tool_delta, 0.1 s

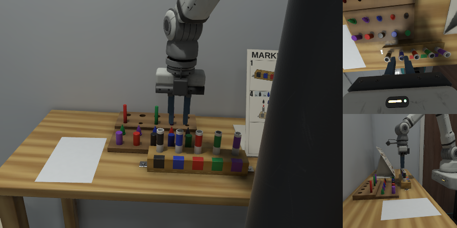R 30 333 677, 0 100 -1, 100 0 -2, 23. Base. Camera 463, 2 43 90, 100 -4 0

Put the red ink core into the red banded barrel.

R531472497
